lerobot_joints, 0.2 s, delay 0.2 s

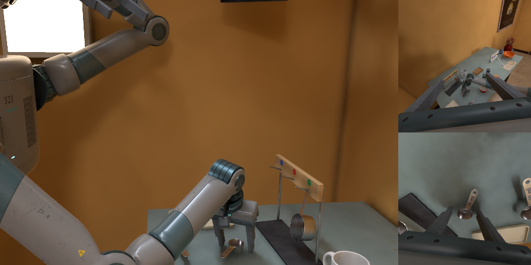R joints 43 8 -39 89 -137 93 161, 665 26 821, 17 38 -91, -91 41 0, 73. L joints 113 31 -23 137 -77 114 77, 372 128 1431, 72 -48 -50, -55 -83 0, 128. Torso joints 715. Camera 524 -894 1371, 4 97 -24, 100 -4 1
{"right_j1.pos": 42.7, "right_j2.pos": 7.7, "right_j3.pos": -39.1, "right_j4.pos": 88.5, "right_j5.pos": -136.9, "right_j6.pos": 93.3, "right_j7.pos": 160.5, "right_grip.pos": 57, "left_j1.pos": 112.8, "left_j2.pos": 31.0, "left_j3.pos": -22.5, "left_j4.pos": 137.4, "left_j5.pos": -76.8, "left_j6.pos": 114.3, "left_j7.pos": 76.7, "left_grip.pos": 100, "t1.pos": 714.6}

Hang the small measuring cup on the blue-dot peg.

{"right_j1.pos": 42.7, "right_j2.pos": 7.7, "right_j3.pos": -39.0, "right_j4.pos": 88.5, "right_j5.pos": -136.8, "right_j6.pos": 93.3, "right_j7.pos": 160.5, "right_grip.pos": 17, "left_j1.pos": 112.8, "left_j2.pos": 31.0, "left_j3.pos": -22.5, "left_j4.pos": 137.4, "left_j5.pos": -76.8, "left_j6.pos": 114.3, "left_j7.pos": 76.7, "left_grip.pos": 100, "t1.pos": 714.5}
